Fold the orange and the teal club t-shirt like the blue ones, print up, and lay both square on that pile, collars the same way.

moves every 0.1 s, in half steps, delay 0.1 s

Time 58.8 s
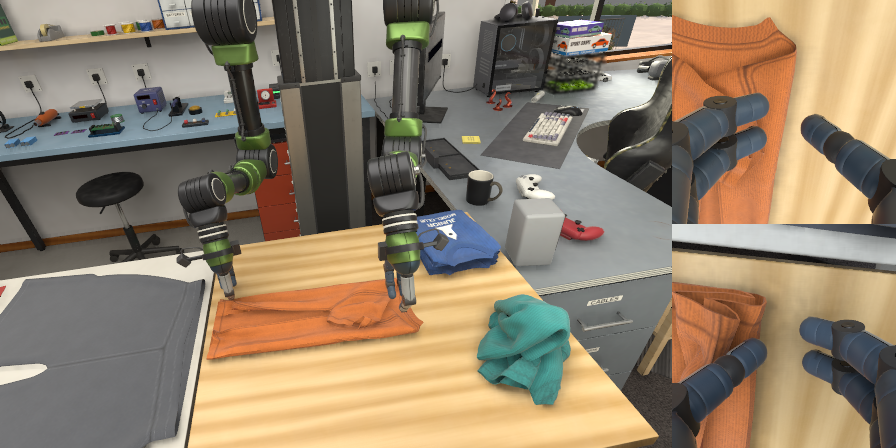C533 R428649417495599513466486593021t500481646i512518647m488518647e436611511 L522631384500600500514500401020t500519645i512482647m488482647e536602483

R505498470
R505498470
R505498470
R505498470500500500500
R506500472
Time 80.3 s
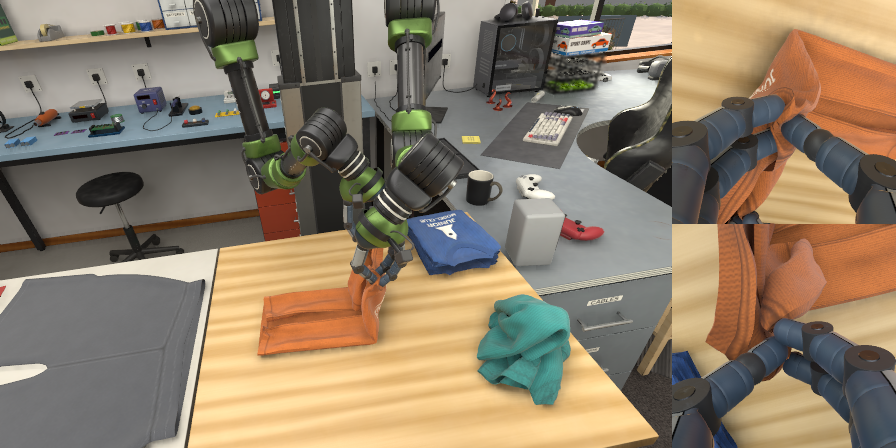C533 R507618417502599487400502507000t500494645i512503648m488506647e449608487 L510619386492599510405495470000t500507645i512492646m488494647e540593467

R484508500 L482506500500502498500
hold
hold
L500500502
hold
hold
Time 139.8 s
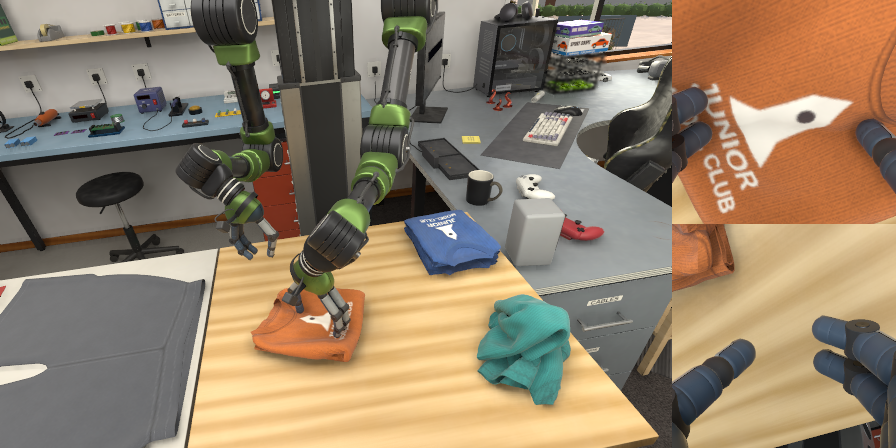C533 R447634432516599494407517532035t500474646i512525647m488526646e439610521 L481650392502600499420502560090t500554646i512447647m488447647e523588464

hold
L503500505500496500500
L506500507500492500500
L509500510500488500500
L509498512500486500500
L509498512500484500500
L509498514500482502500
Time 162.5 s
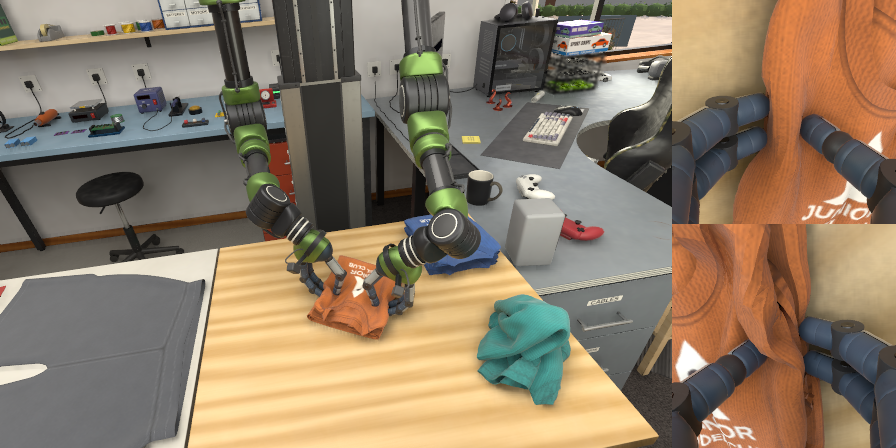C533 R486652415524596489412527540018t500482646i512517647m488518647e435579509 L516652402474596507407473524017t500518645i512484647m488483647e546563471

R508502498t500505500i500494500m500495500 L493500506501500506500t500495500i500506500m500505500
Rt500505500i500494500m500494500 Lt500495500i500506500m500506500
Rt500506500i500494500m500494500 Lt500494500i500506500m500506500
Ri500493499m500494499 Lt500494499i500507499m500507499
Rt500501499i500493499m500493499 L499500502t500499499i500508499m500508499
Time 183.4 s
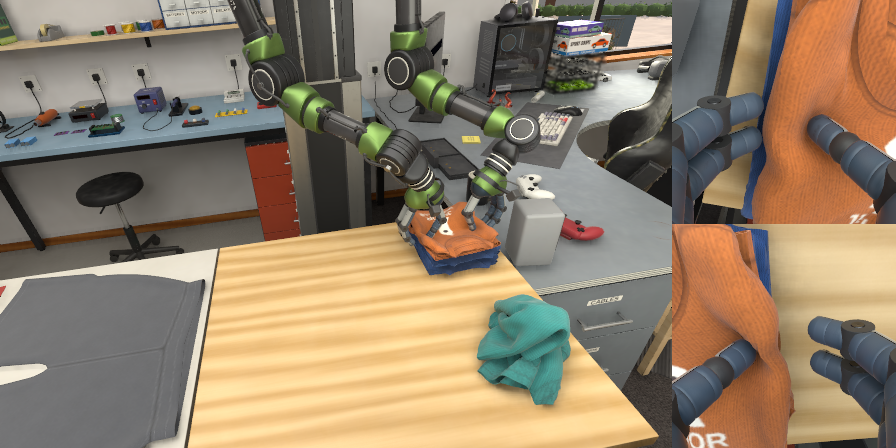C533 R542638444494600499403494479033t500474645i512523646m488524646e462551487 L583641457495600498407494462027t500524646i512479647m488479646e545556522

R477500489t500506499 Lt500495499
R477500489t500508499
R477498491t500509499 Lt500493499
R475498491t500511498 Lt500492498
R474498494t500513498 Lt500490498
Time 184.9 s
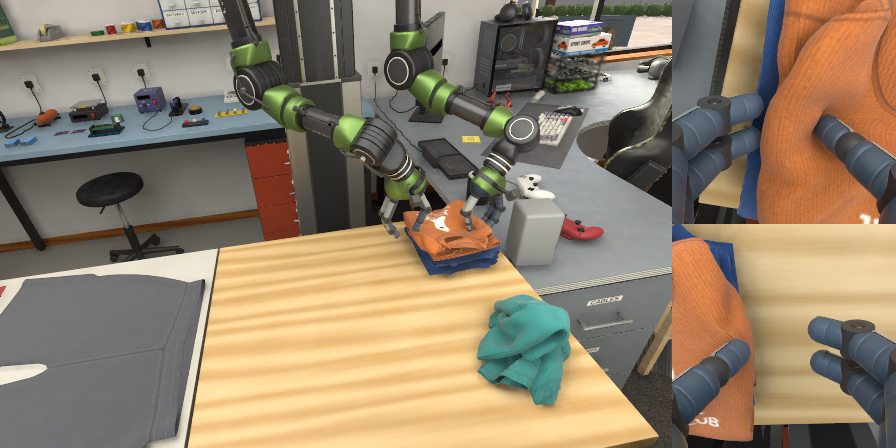C533 R532629440500600500402500479036t500470647i512523646m488524646e452554492 L582640456493600497407493463031t500527647i512479647m488479646e545556522

Rt500521493 Lt500480494
Rt500522493 Lt500479494
R494500501t500523492 Lt500479493
R501502506t500513496 L505500503t500482494
R514506509t500492503 Lt500495498
R521508512t500486505 Lt500501500
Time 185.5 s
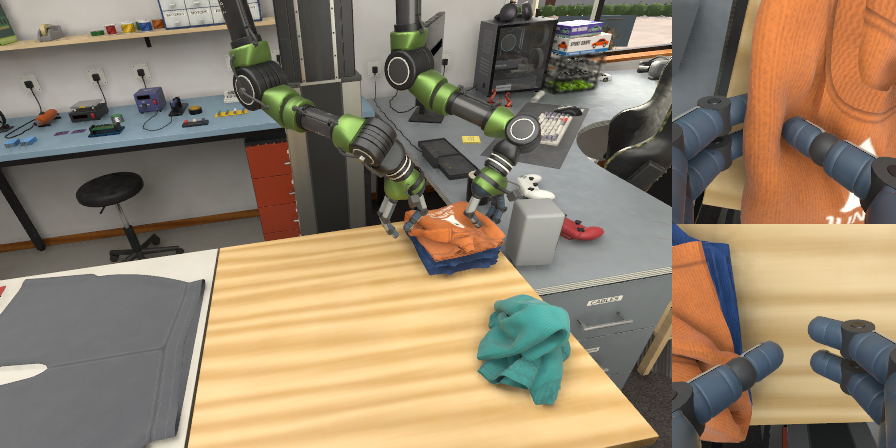C533 R532629440500600500402499479016t500490641i512523646m488524646e451554492 L584641456494600497407494463011t500507640i512479647m488479646e546556522

R524510513 Lt500505502
R526510515t500493501 Lt500508503
R526512516 Lt500511504
R526510516t500498500 Lt500511504
R524512517 Lt500510503
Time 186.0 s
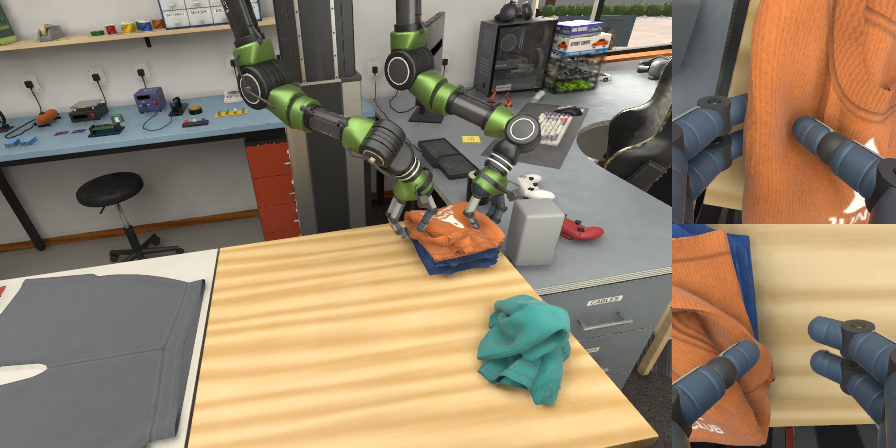C533 R537631442499600500402499479030t500476645i512523646m488524646e454553491 L584641456495600498407494463019t500516644i512479647m488479646e545556522

R524510515 Lt500508502
R524510513 Lt500506501
R522508513
R515508511
R508504508
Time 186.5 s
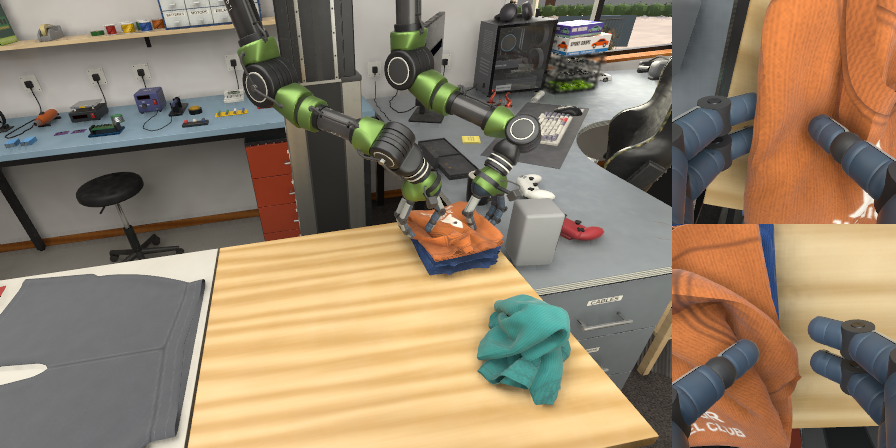C533 R542634445499600500402499479031t500476645i512523646m488524646e458552490 L584641456495600498407494463028t500524646i512479647m488479646e545556522

hold
Lt500501500
Lt500500501
R498498500
Lt500499500
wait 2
R494496501
R490494500
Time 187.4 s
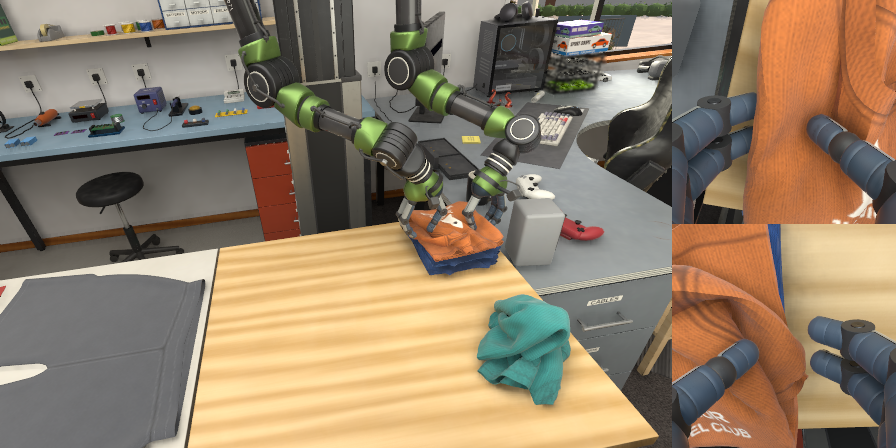C533 R543634446499600500402499479031t500476645i512523646m488524646e459552490 L584641456495600498407494463027t500523646i512479647m488479646e545556522

R485494499
R483494498 Lt500499500
R481494498
R483492498
R483492498
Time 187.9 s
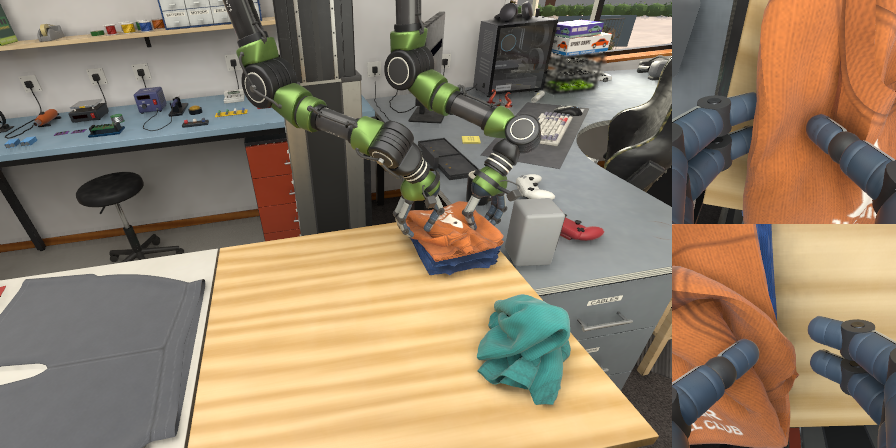C533 R541633445500600500402500479031t500476645i512523646m488524646e457553490 L584641456495600497407494463026t500522646i512479647m488479646e545556522

R483492498
R483492498
R485494499 Lt500499499
R490496500
hold
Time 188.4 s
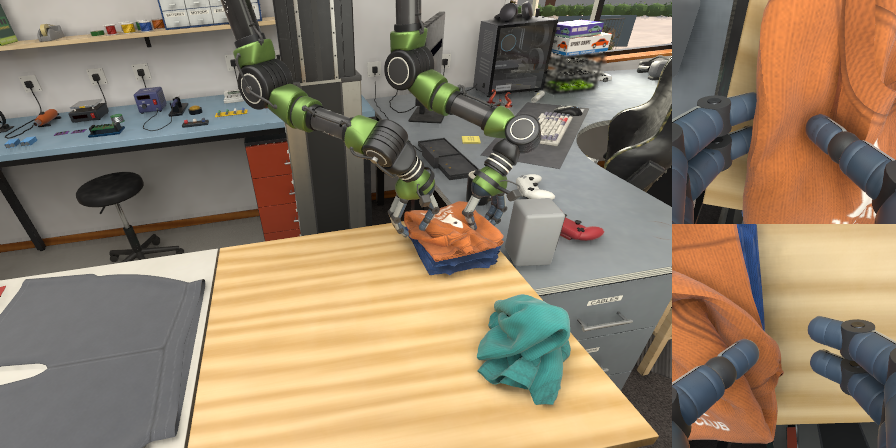C533 R538632445500600500402500479031t500476645i512523646m488524646e454553491 L584641456495600497407494463026t500522646i512479647m488479646e545556522

R496498501
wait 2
R492496500500500498500 L498496500
R485492497501500496500 L498492500t500500501
R476488493503500493500 L498488500
R469484491502500489500 L497484503
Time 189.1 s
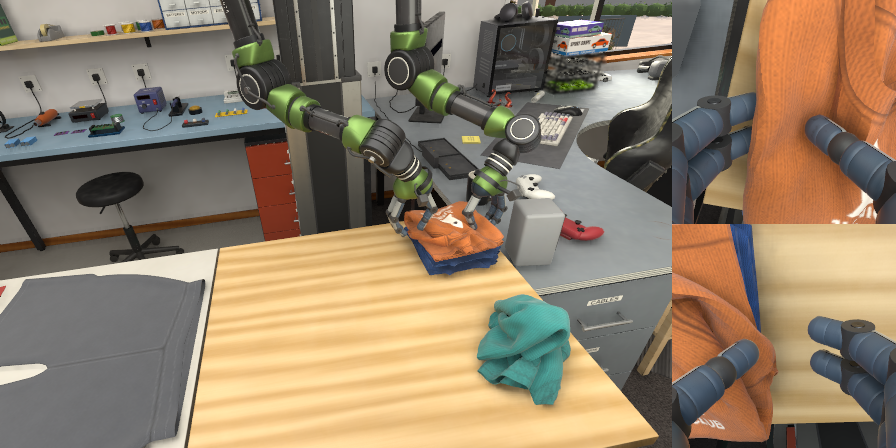C533 R537631444500600500402500479031t500476645i512523646m488524646e453554492 L584640456495600498407494463025t500522645i512479647m488479646e545556522

R465484492502500489500 L497482503
R461482491501500487500 L497480503
R463482490501500487500 L499480502
R463482490501500487500 L498482500
R469486491502500489500 L500484500
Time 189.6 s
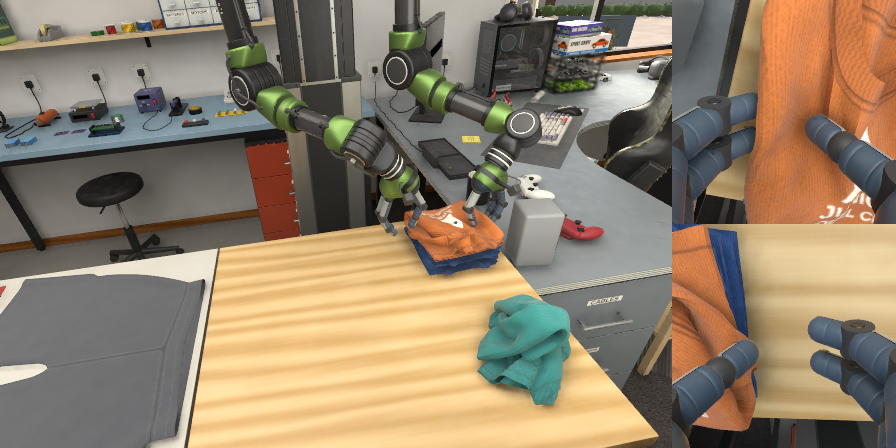C533 R530628442508600501403508479031t500476645i512523646m488524646e447555495 L583637457495600498407494463025t500522646i512479647m488479646e544556523

R476488493 L500486500
R485492495501500496500
hold
hold
hold
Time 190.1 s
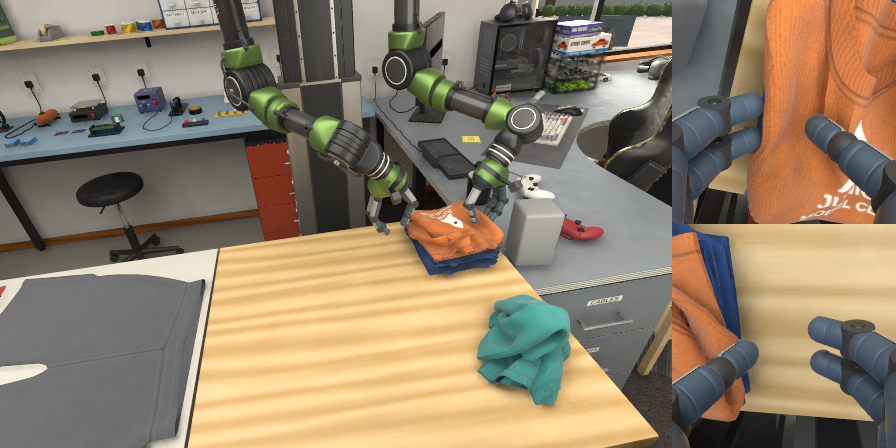C533 R526626440513599502403513479031t500476645i512523646m488524646e444556497 L584635456495600498407494463025t500522646i512479647m488479646e544556523

R507498503500498502500 L497490503
R515496503t500503499i500497499m500498499 L495482503
R527494502500496502500t500501500i500499500m500498500 L493474504
R535492502499496504500t500504499i500497499m500497499 L493468504
R546492502499496504500t500508498i500493499m500493499 L495462505
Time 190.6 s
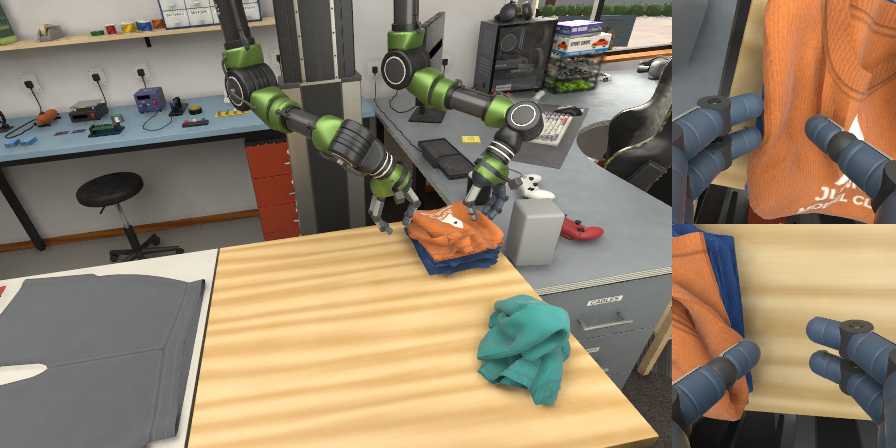C533 R528626441512599503403513478028t500477645i512522646m488522646e445555496 L583633457495600498407494463025t500522646i512479647m488479646e543556524

R552492502497496507500t500498501i500501501m500501501 L495460505502498500500
R558492503497494507500t500497501i500502501m500502501 L497462507
R560492502498494509500 L497466507
R564492502498494509500 L502468508500498498500
R566494501498494509500 L504472509500496498500
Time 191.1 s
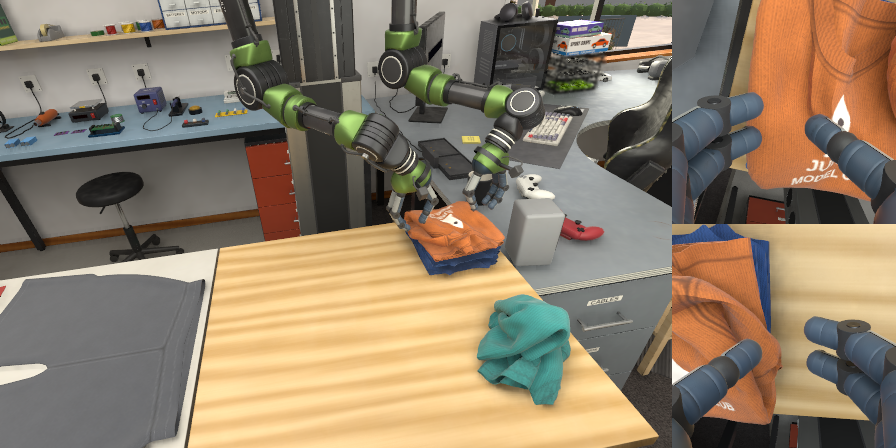C533 R539624441508600502404508475027t500477645i512521646m488521646e453553491 L583625457495600498408495462025t500522646i512479647m488479646e542556526

R566496503498492509500 L509474510500494500500
R566498503498492509500 L513476511500492500500
R564500504498492509500 L519478512500492500500
R562500502496494507500 L522480513500490500500
R558502501496494507500 L524482513500490500500
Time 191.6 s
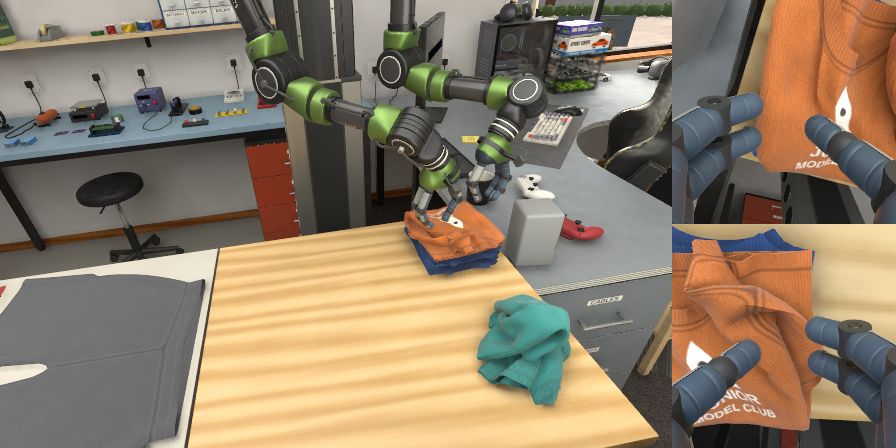C533 R552624441501600501405501470028t500477645i512521647m488522646e467548484 L585620459495600498409495458025t500522646i512479647m488479646e540556527

R552504502496494507500 L526486513500490500500
R548504501497494507500 L526490513500490500500
R542504503497496507500 L523492511500490500500
R535504500497496505500 L519494510500492500500
R525504502 L516496509500494500500
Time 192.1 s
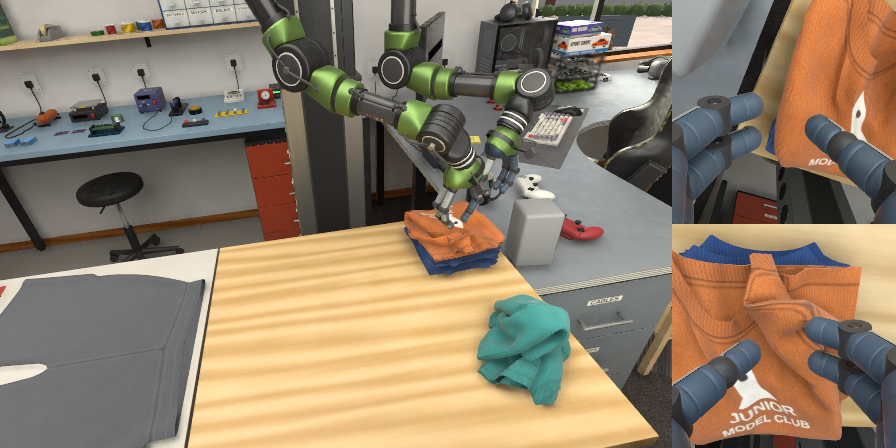C533 R563625441495600498406495466028t500477645i512521647m488522646e480541479 L590618461495600497413495452025t500522646i512479647m488479646e541556526

R515502503499498502500
hold
hold
hold
hold
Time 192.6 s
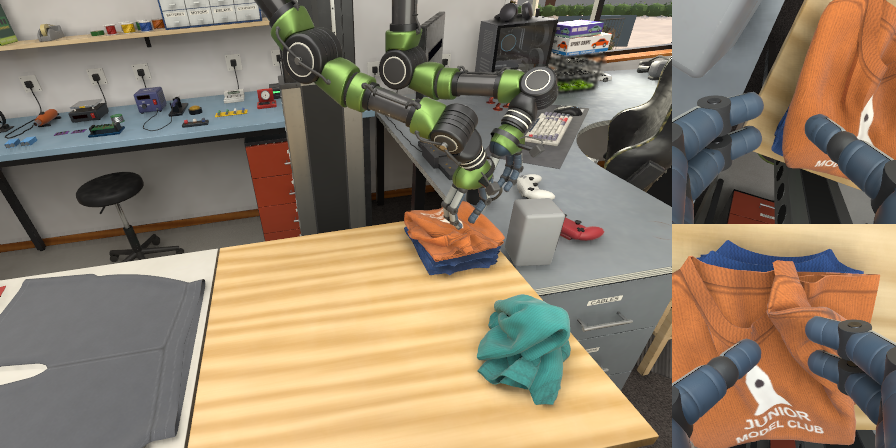C533 R567626441493600497407492465028t500477645i512521647m488522646e485537477 L593617462495600497414494450025t500522646i512479647m488479646e542556525

R496502501
R496508501
R496514501
R496518501
R496522501
R494524501
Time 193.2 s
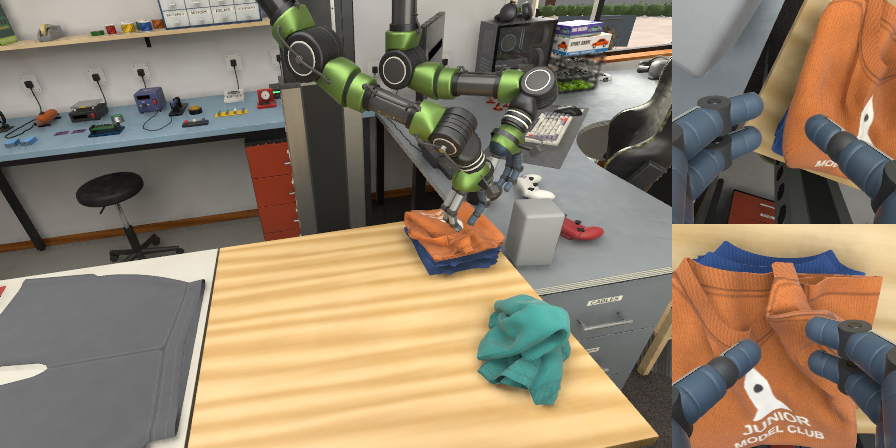C533 R567628441493600497407492465028t500477645i512521647m488522646e486536476 L593617462495600497414495450025t500522646i512479647m488479646e542556525

R494524501
R494522501
R494520501
R496514501
R496508501
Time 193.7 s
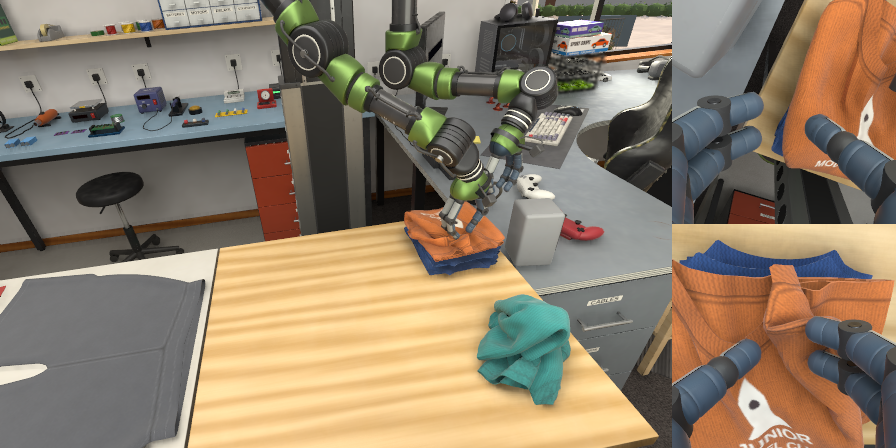C533 R566633441493600497407492465028t500477645i512521647m488522646e489533474 L593617462495600497414495450025t500522646i512479647m488479646e542556525

hold
hold
hold
Rt500503500i500496500m500496500
Rt500504500i500495500
Ri500495500m500495500
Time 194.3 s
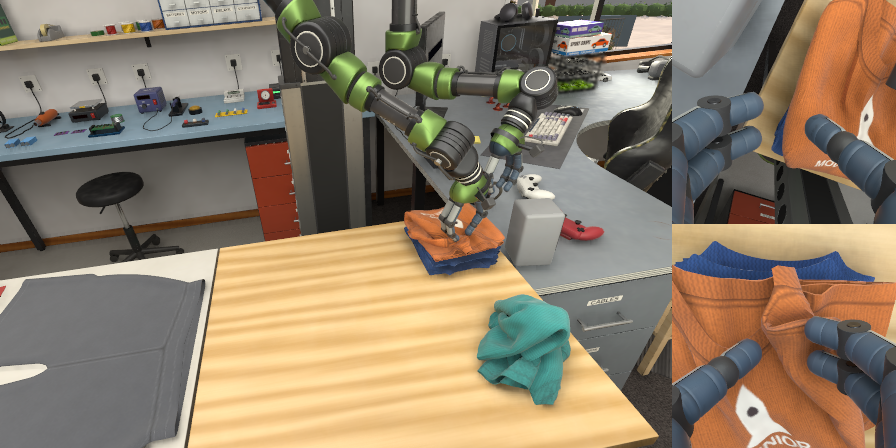C533 R566635440493600497407493465025t500478645i512520647m488520646e490532473 L593617462495600497414495450025t500522646i512479647m488479646e542556525

Rt500504500i500495500m500495500
Rt500504500i500495500m500495500
Ri500495500m500495500
Rt500504500i500495500m500495500
Rt500504501i500495500m500495500
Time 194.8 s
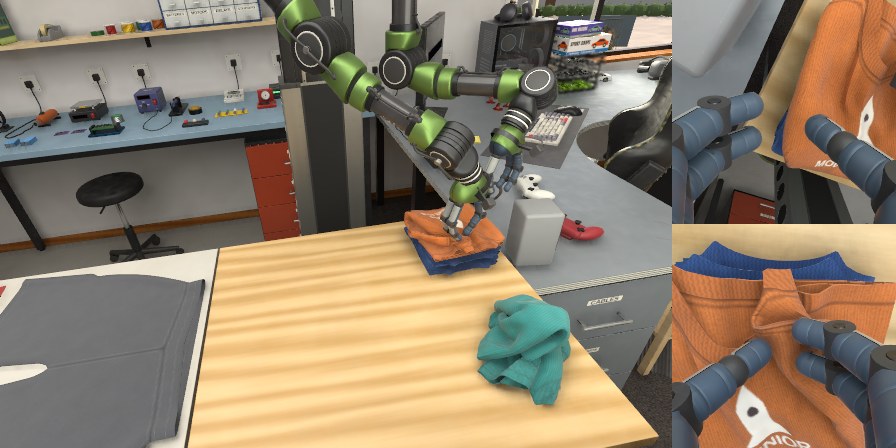C533 R566635440493600497407492465012t500484645i512513647m488513646e490532473 L593617462495600497414495450025t500522646i512479647m488479646e542556525

Ri500495500m500495500
Rt500504500i500495500m500495500
Rt500506500i500495500m500495500
Ri500495500m500495500
Rt500505500i500494500m500495500
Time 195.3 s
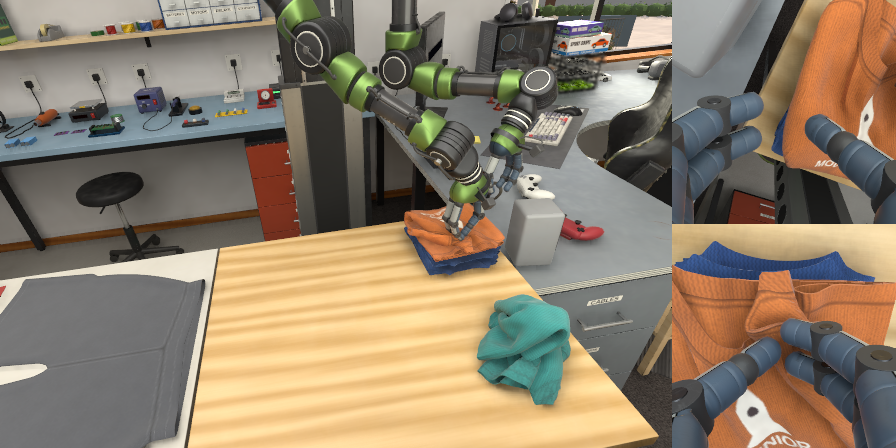C533 R566635440493600497407492465000t500490646i512506647m488507647e490532473 L593617462495600497414495450025t500522646i512479647m488479646e542556525

Rt500505500i500495500m500495500
Rt500506500m500496500
Rt500503499i500497499m500499499
Rt500508496i500492497m500493497
Rt500514493i500488494m500488495
Rt500517491i500485493m500486494
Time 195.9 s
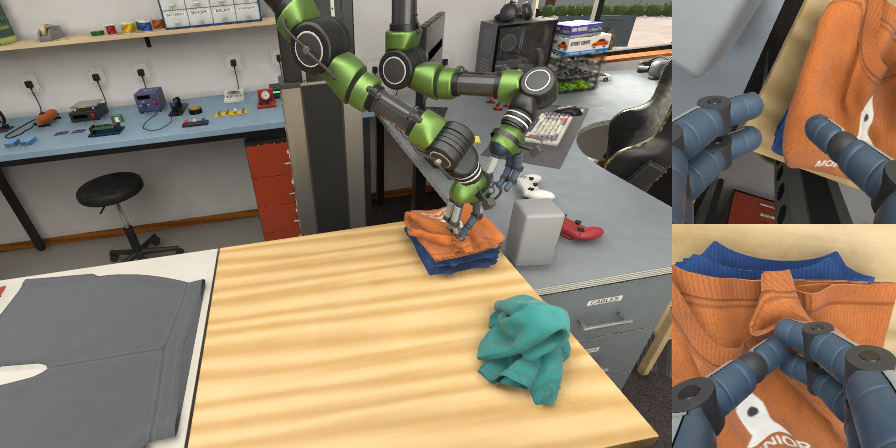C533 R566635440493600497407492465000t500494646i512503648m488503647e490532473 L593617462495600497414495450025t500522646i512479647m488479646e542556525

Rm500487494
Ri500487493
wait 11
R496492501500500498500
R496486501501500496500
R494480501503500495500
R490476502503502495500
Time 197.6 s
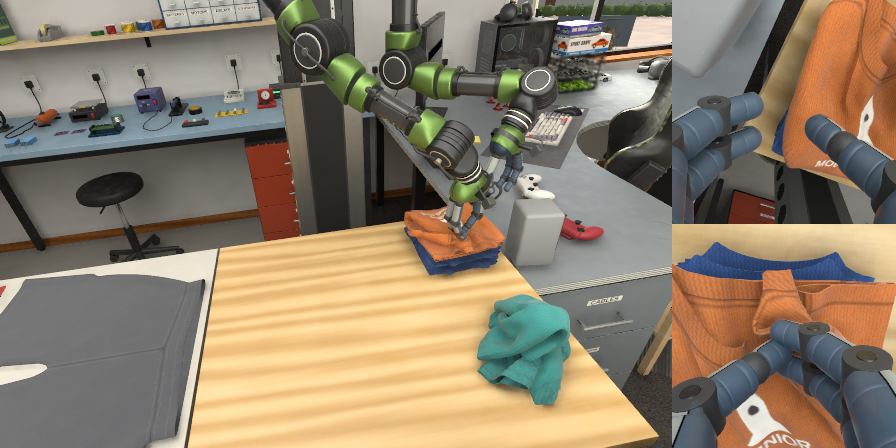C533 R566634440494600497407493465000t500496645i512501647m488501647e489533474 L593617462495600497414495450025t500522646i512479647m488479646e542556525

R490474500503502493500
R488476501503502493500
R486476501502502491500
R485476499502502491500
R483478498502504491500
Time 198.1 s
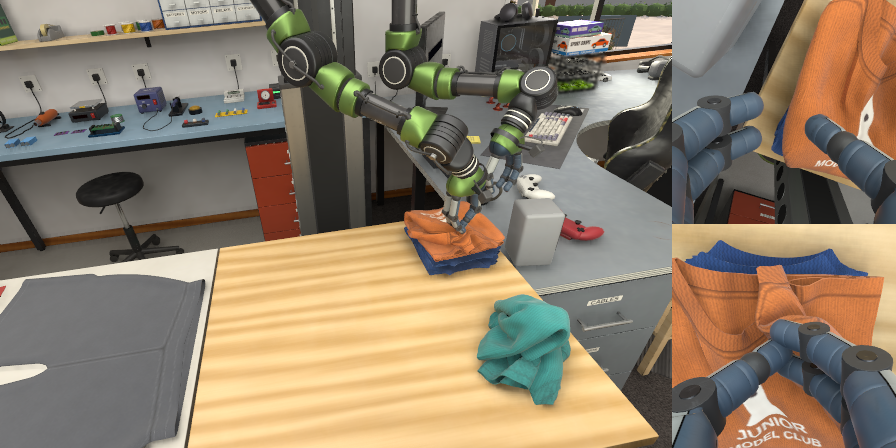C533 R565629440498600499406498466000t500496645i512500647m488501647e482539477 L593617462495600497414495450025t500522646i512479647m488479646e542556525

R481480498503504493500
R479482499503504493500
R477482497503504493500
R477484497503504493500
R477486497503504493500t500498500i500504500m500503500
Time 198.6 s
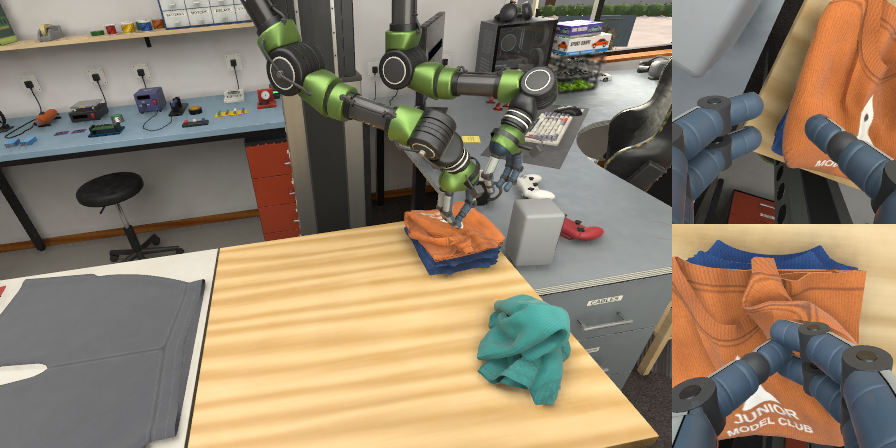C533 R561625440504600501405504468000t500496645i512500647m488501647e474544480 L593617462495600497414495450025t500522646i512479647m488479646e542556525

R477488497503504493500
R479490497t500499500
Rt500503499i500499499m500499499
R492496500500502498500t500502499m500499499
hold
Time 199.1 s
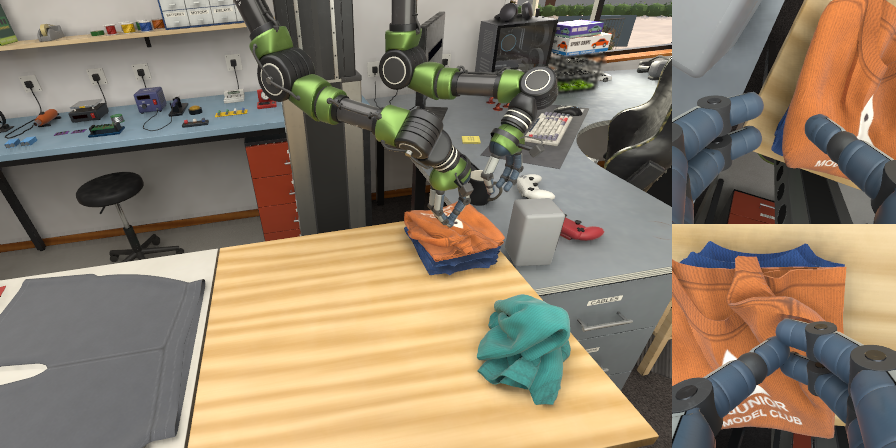C533 R558623439508600502405508471000t500495645i512504647m488504647e469547482 L593617462495600497414495450025t500522646i512479647m488479646e542556525

hold
hold
Rm500498499
Rt500502499
hold
hold
hold
Ri500498499
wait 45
R504500501499500504500t500499500i500501500m500501500
R513500501497502507500t500491501i500509501m500509501
R521502501498502509500t500483501i500514500m500515500
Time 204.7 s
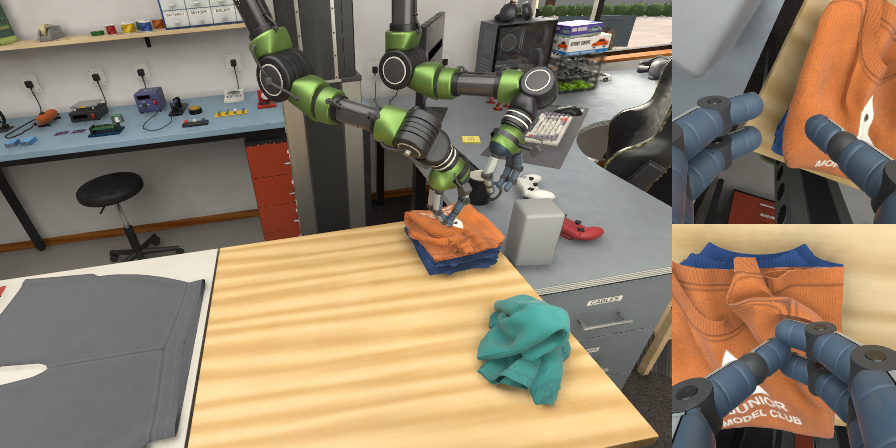C533 R557623439508600502405508471000t500495645i512504646m488504646e469547482 L593617462495600497414495450025t500522646i512479647m488479646e542556525

R523504503496504509500t500482501i500518500m500518500
R523506503496502511500t500488500m500513500
R523506503496502511500i500508500
R521508501498502511500
R519508502498504509500
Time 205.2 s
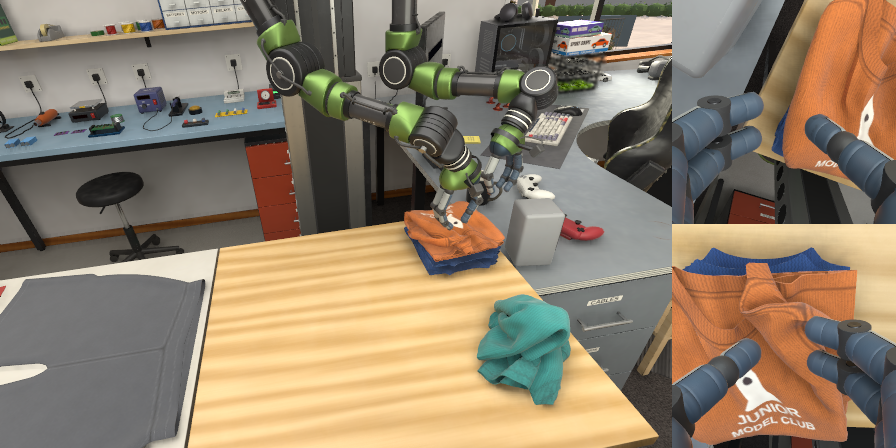C533 R562625439500600500404500473029t500477646i512522647m488522647e476543479 L593617462495600497414495450025t500522646i512479647m488479646e542556525

R515510505497502507500
R513512503497502507500
R509512502
R504514501
R502516501
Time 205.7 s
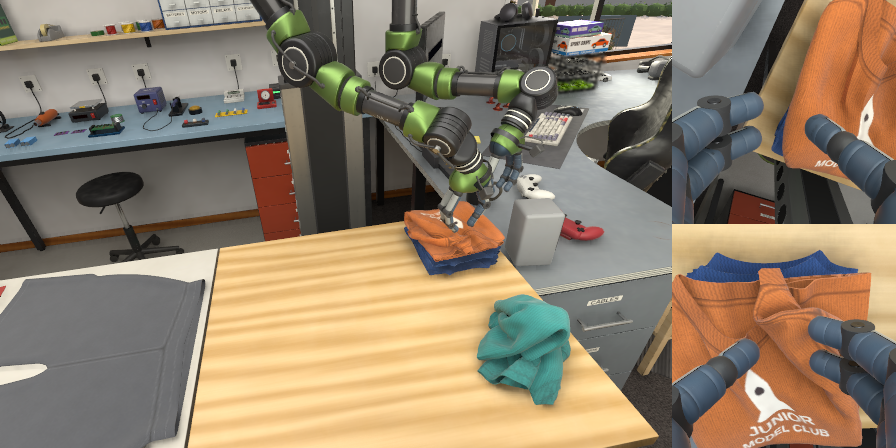C533 R566627439495600499403494475030t500476646i512523647m488523647e483538477 L593617462495600497414495450025t500522646i512479647m488479646e542556525

R499518502
R499520502
R499520502
R499524502
R499524502
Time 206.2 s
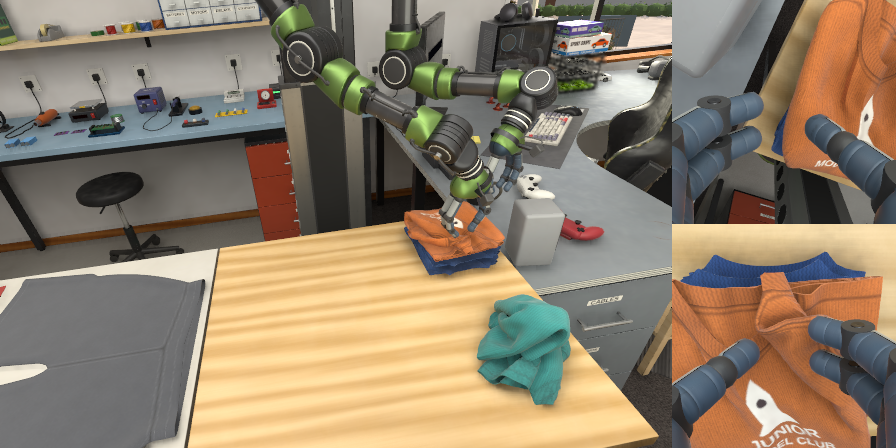C533 R566631439494600499403494475030t500476646i512523647m488523647e486536475 L593617462495600497414495450025t500522646i512479647m488479646e542556525

R500524502
R499524502
R497520503
R493518504
hold
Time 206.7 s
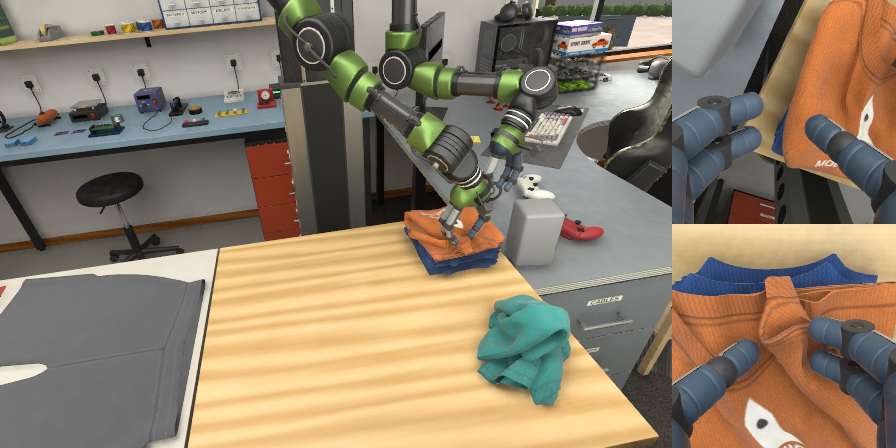C533 R567636439494600499403494475030t500476646i512523647m488523647e492529472 L593617462495600497414495450025t500522646i512479647m488479646e542556525

hold
hold
hold
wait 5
R494498501t500504500i500496500m500496500
R492498500t500505500i500495500m500495500e487514505
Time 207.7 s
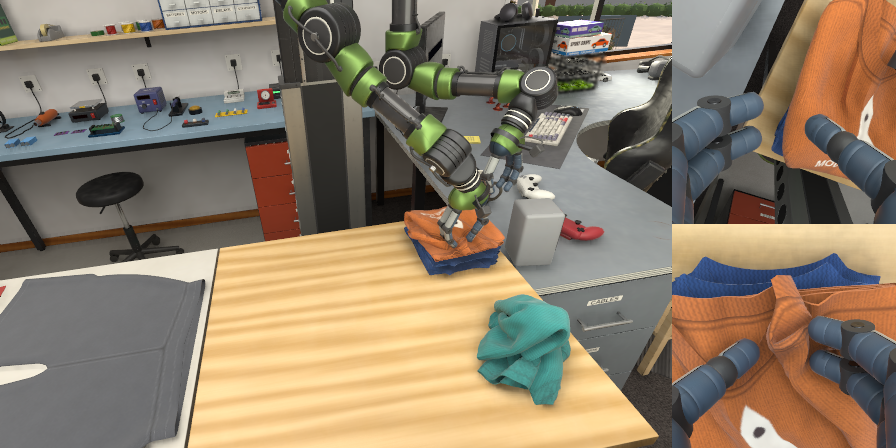C533 R566638439494600499403494475030t500476646i512523647m488523647e495525470 L593617462495600497414495450025t500522646i512479647m488479646e542556525

R491500498t500505500i500495500m500495500e490510502
R491500498t500505500i500495500m500495500e496504499
R491500498t500505500i500495500m500495500e496502499
R492498500t500505500i500495500m500495500e489512505
R490498500t500505500i500495500m500495500e481520508
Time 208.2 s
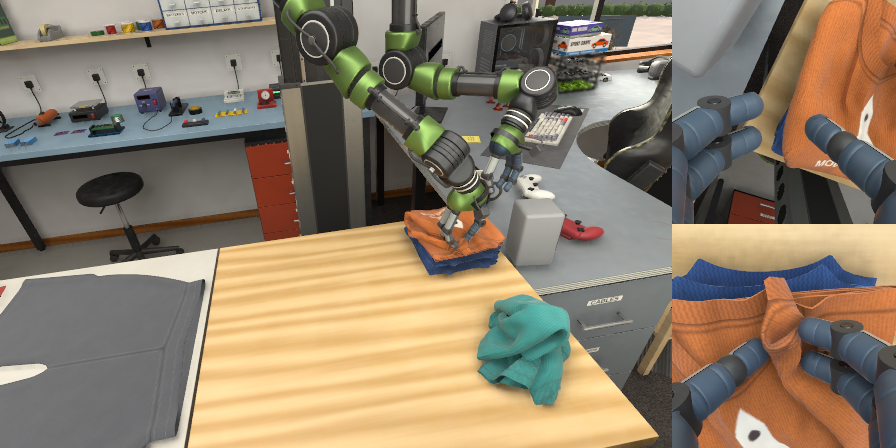C533 R565638438494600499403494475017t500483646i512517647m488517647e494527470 L593617462495600497414495450025t500522646i512479647m488479646e542556525

R490498500t500505500i500495500m500495500
Rt500505500i500494500m500495500
Rt500505500i500494500m500494500
R496496501t500505500i500494500m500494500
Rt500506500i500494500m500494500
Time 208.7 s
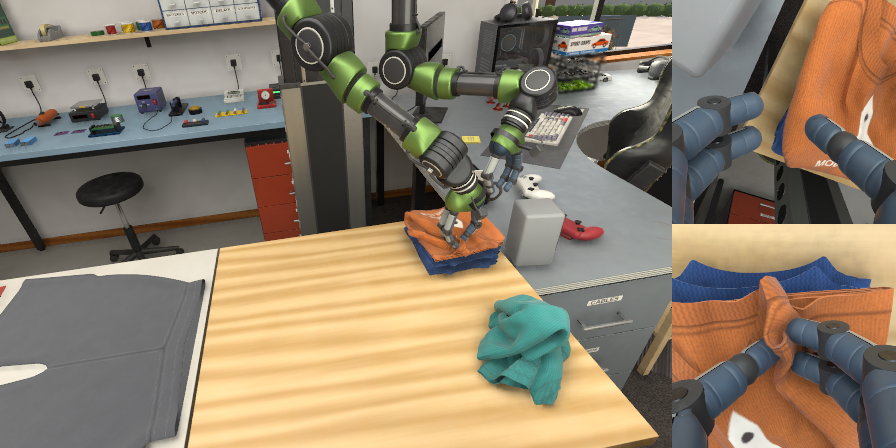C533 R564639438494600499403494475003t500490646i512510647m488510647e491530471 L593617462495600497414495450025t500522646i512479647m488479646e542556525

Rt500506499i500493499m500493499
R497498503t500502499i500492499m500492499
Rt500507497i500493497m500494497
Rt500513494i500489495m500490495
Rt500519491i500486493m500487493
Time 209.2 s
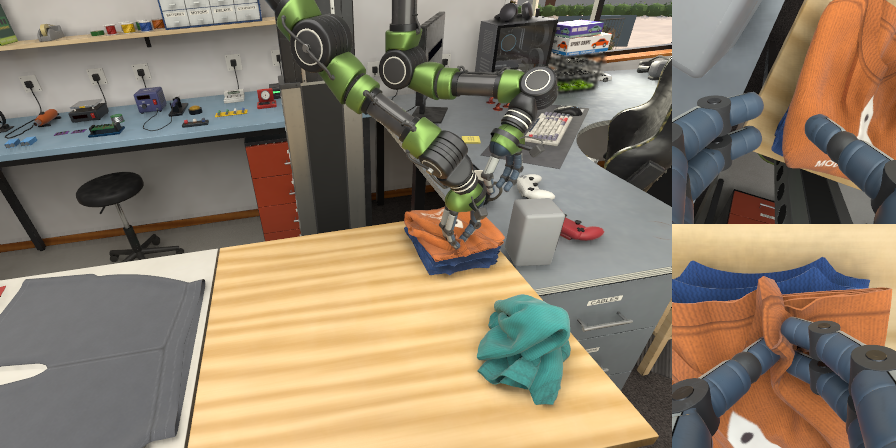C533 R564638438494600499403494475000t500490647i512507648m488506648e491530471 L593617462495600497414495450025t500522646i512479647m488479646e542556525

Rt500520490i500485492m500486493
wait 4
R497492503500500498500
R495488503
R492484502501500496500
R492480502501500496500
R492478502501500494500
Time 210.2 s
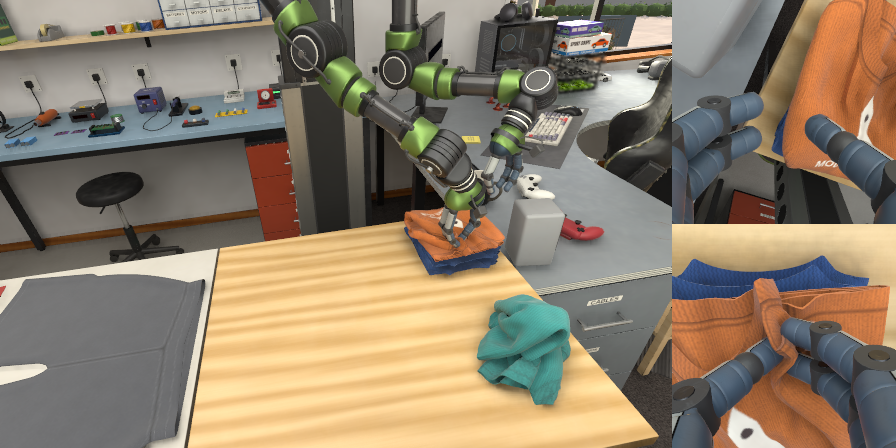C533 R564637438495600499403495475000t500492646i512507648m488506647e487534473 L593617462495600497414495450025t500522646i512479647m488479646e542556525

R492478502
R494478501501500496500
R494480501501500496500
hold
hold
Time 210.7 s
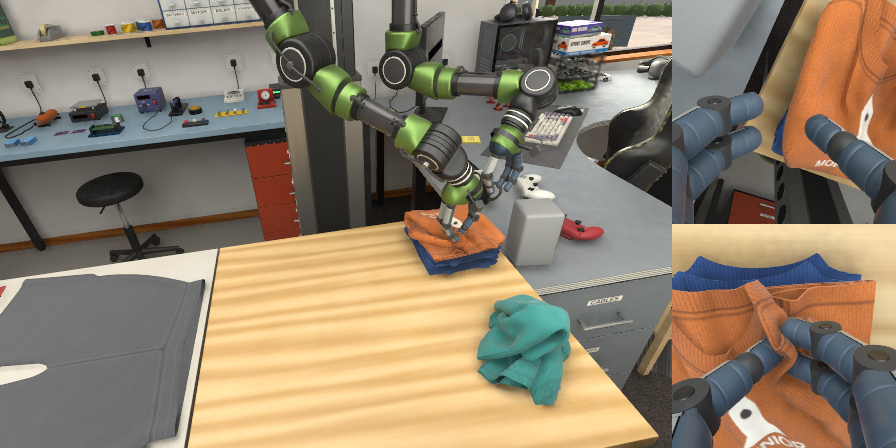C533 R563633438499600499403499475000t500492646i512507648m488506647e481539476 L593617462495600497414495450025t500522646i512479647m488479646e542556525

hold
hold
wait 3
R496490501500500498500
R494482501
R492474500501500496500
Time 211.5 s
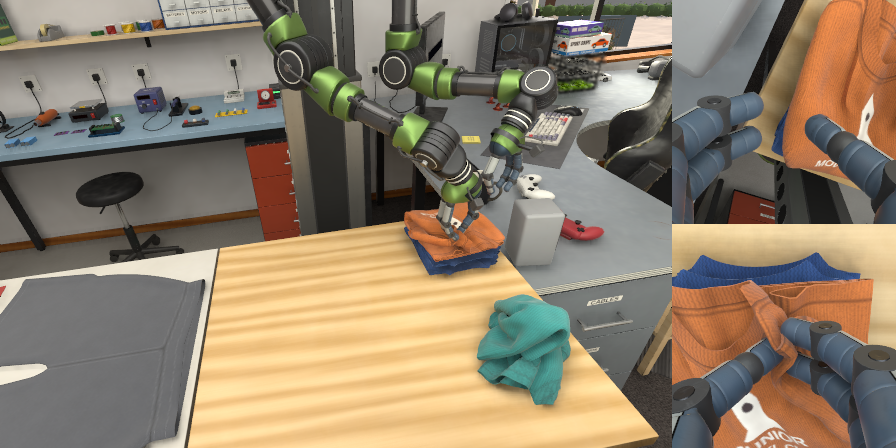C533 R562632438500600500403500475000t500492646i512507648m488506647e480540477 L593617462495600497414495450025t500522646i512479647m488479646e542556525

R490468500503500493500
R485468499503500493500
R483470498502500491500
R476474495502500489500
R472476494503502487500
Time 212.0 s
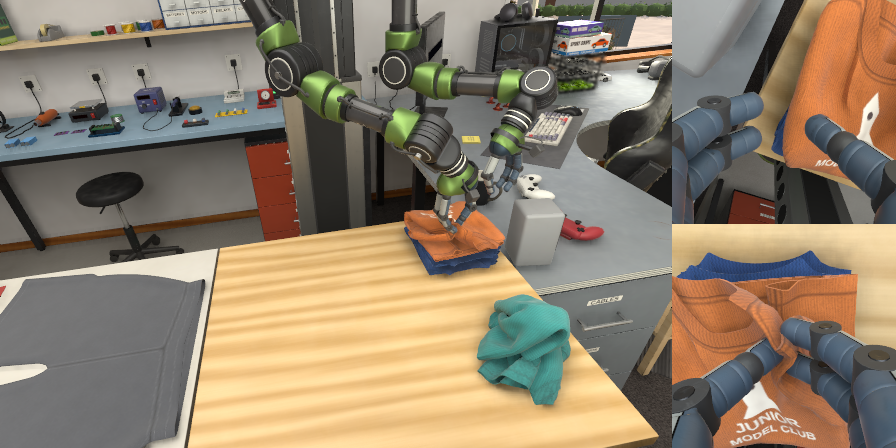C533 R560626438504600501403504475000t500492646i512507648m488506647e474544479 L593617462495600497414495450025t500522646i512479647m488479646e542556525

R466482496503502487500
R464486494503504487500
R466494494503504487500
R468502493503504487500
R472508492504502489500
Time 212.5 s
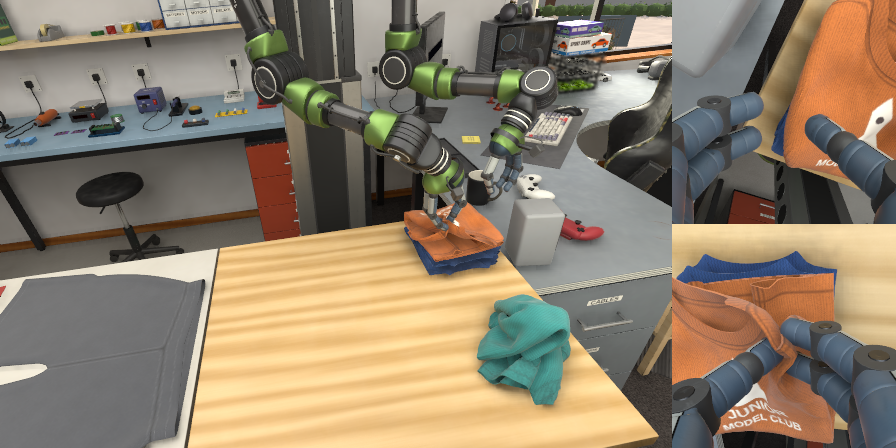C533 R554623436514599503404514477000t500492646i512507648m488506647e465549483 L593617462495600497414495450025t500522646i512479647m488479646e542556525

R474514494502502491500
R478514495503502493500
R483516496501502494500
R489508496
hold
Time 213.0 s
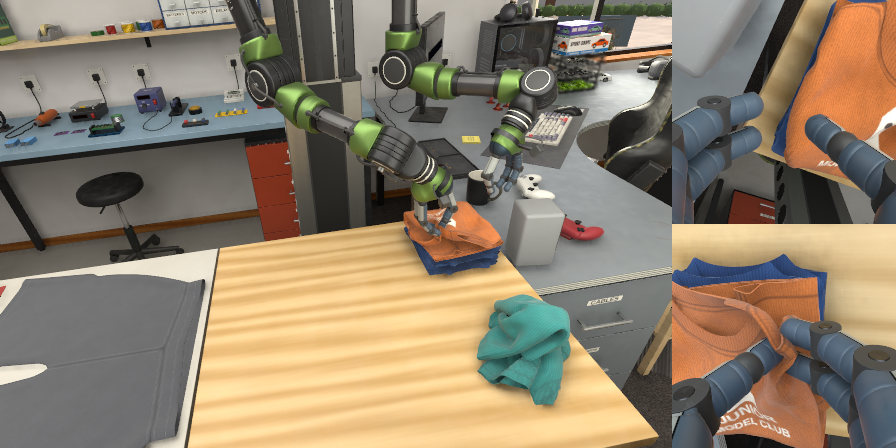C533 R550626435519598504404520478000t500492646i512507648m488506647e461550484 L593617462495600497414495450025t500522646i512479647m488479646e542556525

hold
hold
R494502501501500496500
R492504500503500493500
R485508499503500487500
R483508498505500485500
